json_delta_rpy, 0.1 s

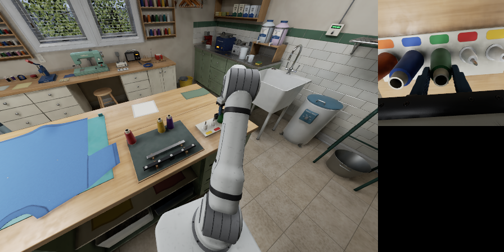R 583 -338 1006, 0 1 -100, -18 98 1, 39. Base. Camera 2 122 1531, 69 -25 -68, -34 -94 0

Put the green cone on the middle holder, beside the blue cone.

{"arm": {"grip": 0.50}}
